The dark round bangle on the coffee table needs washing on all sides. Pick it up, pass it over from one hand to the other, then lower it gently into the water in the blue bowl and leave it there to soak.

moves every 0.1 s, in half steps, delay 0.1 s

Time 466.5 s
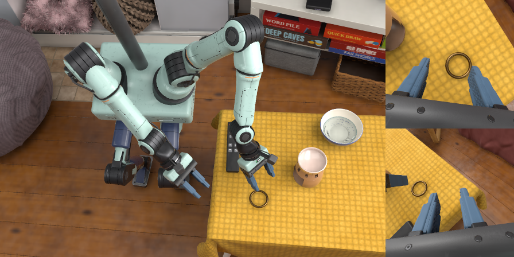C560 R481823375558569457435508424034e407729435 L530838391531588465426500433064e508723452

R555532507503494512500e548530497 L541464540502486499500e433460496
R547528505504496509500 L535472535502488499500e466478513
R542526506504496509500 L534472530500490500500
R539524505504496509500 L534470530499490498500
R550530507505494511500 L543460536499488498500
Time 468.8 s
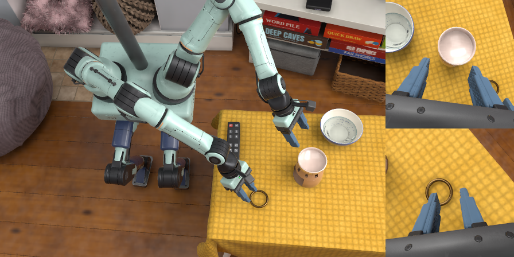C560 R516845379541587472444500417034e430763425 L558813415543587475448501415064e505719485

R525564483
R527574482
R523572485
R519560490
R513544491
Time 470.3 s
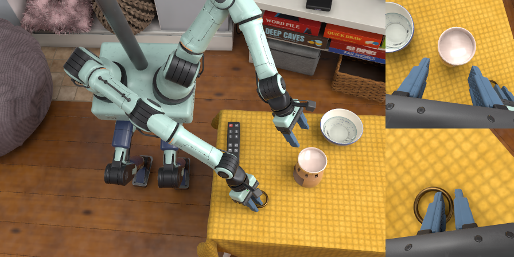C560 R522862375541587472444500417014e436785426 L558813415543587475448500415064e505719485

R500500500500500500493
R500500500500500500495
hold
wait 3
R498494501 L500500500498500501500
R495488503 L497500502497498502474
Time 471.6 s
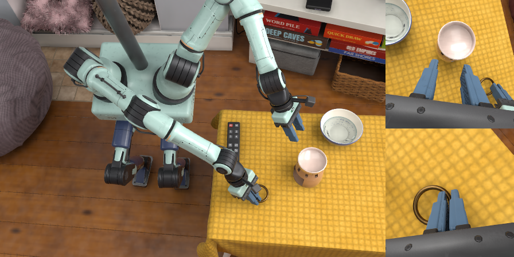C560 R522855381544587479445508417008e433776424 L554813419535588468450488414038e506723495

R526448591545490485500e464494471 L457510543468494535500
R531446597548488482500e467510469 L454510543469494537500
R532446599550488481500e471518471 L454508543469494537500
R532442599549488480500e478524474 L454506543469494537500
R532444599549488480500e483534478 L454506543469494537500
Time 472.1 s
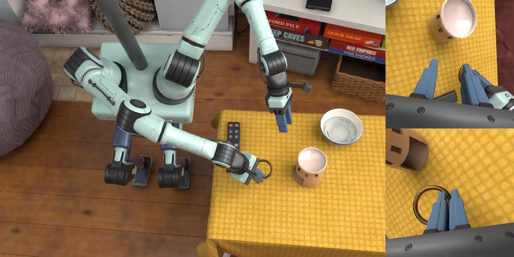C560 R527845400554583510454539420008e427777419 L546815428515586450461459418038e507739520

R531444597550488481500e487540484 L455506544468494535500
R530444593548490482500e492544488 L455506541468494535500e466598587
R526450583542490484500e496544493 L460504538473496532500e463576568
R523456571536492486500 L468502531477498527500e464550548
R516470549527494490500 L478502522483498518500e473526528
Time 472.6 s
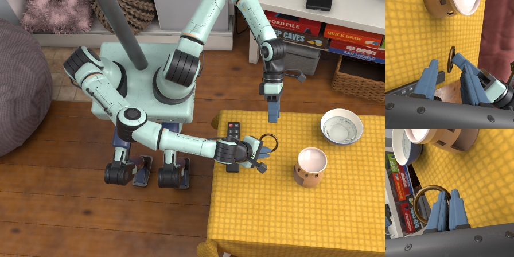C560 R533834418562569537465567434008e426784417 L537816436498576435476436427038e501756537

R509482532517496493500 L487502513489498512500e481510515
R505490516 L493500507
hold
hold
hold
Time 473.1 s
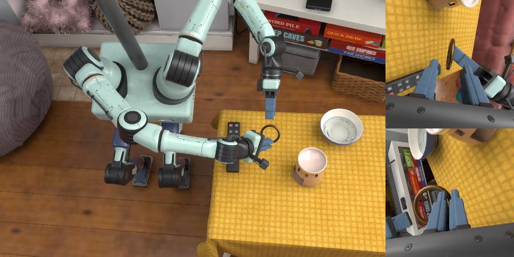C560 R535832422563564543469572438008e426786417 L536816438494572431480432430038e498757539

hold
L501504494
L502510489503500501500
L503520479
L502530470
L501534468503500501500
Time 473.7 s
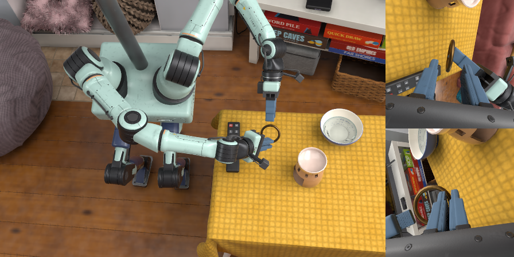C560 R535832422563564543469572438008e426786417 L536819435494573432480432429038e502756537

L498532468
L501526476
L501518483
hold
L499504496
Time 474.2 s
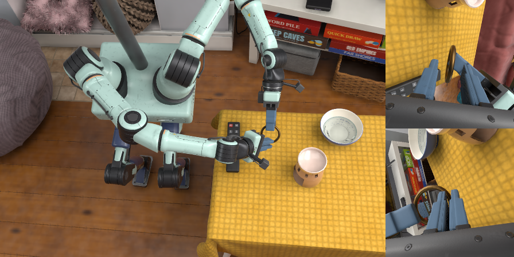C560 R535832422563564543469572438008e426786417 L536824430494574433480433429038e507755532

hold
L499500498502500499462
L500500500
hold
L500500500500500500500
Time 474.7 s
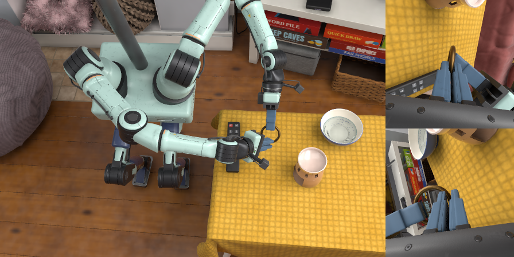C560 R535832422563564543469572438008e426786417 L536824430494574433480433428007e507754532

hold
L500500500
hold
hold
R500500500500500500518
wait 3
R499498498
R496494493
R490484485e493500493 L503500501
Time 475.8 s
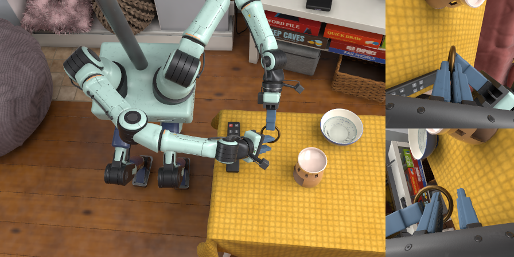C560 R535832422563564543469572438026e426786417 L536824430494574433480433428007e507754532

R481472474e484498487 L511502502502498499500
R471460459498500501500 L530504506505494497500
R457452442494502502500 L557508513511488491500
R448452424488502503500 L589514518517480486500
R442460416483502507500 L618518525523472480500
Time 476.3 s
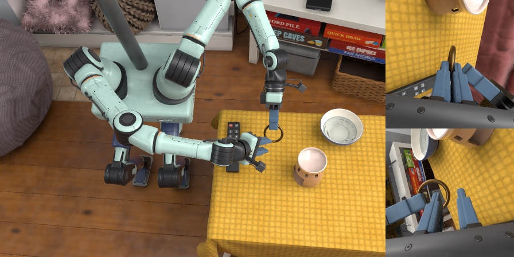C560 R529825414563565542468571437026e421783413 L541825431499576435481436425007e508751529

R447474420481502508540 L640520530528468477500
R459488434483502507540 L652520534529466476500
R473496456486502504540 L657520535531464475500
R486500476492502503535 L660520538531464475500
L654518537530464473500
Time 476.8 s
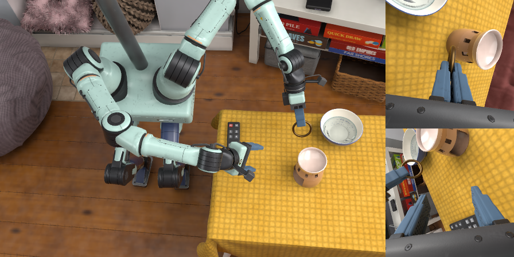C560 R521821401561572533464562430082e416778411 L569829437523585453491454412007e515739511

R497500495 L646516535528466474500
R499500498 L625510530523472477500
L598504524519478482500
L566500516513484487500
hold
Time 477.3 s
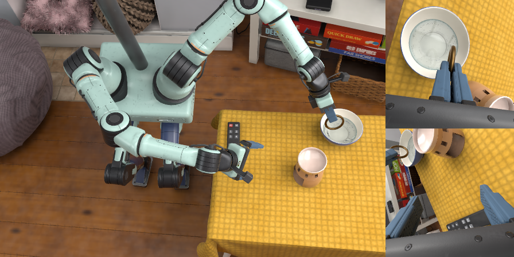C560 R520821400561573532464562430094e416778411 L594832442543586474504469405007e522734490

hold
hold
hold
hold
L500508500
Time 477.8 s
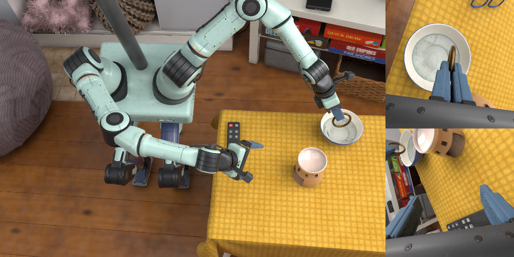C560 R520821400561572532464562430094e416778411 L597832443546586477506471404007e522734488

L502516499e507504488
L502530499e512510482
L504540499e518514476
L503552498e523520470
L506556498e526522466
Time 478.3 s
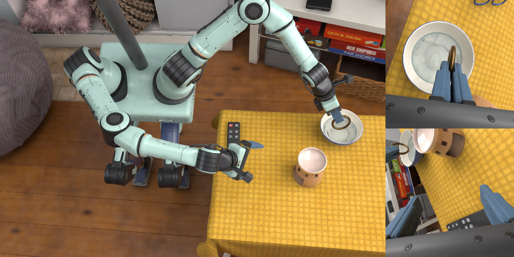C560 R520821400561572532464562430094e416778411 L598838443546586477505471404007e524736484

L503554498e525522465
L504546499e521520467
L503538498e516516470
L504532499e514516474
L503526498e512514478
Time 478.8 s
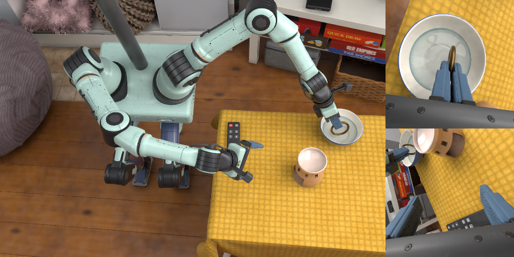C560 R520821400561573532464562430094e416778411 L599847442546586477505471404007e529740478

L503520498e508510483
L502512499e507506488
L502508499e504504492
Le502502496
L500502500
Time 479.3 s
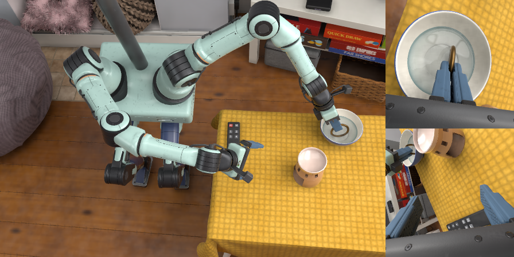C560 R520821400561572532464562430094e416778411 L599850442546586477505471404007e530741476

hold
hold
L500500500501500502512
hold
hold
L500500500
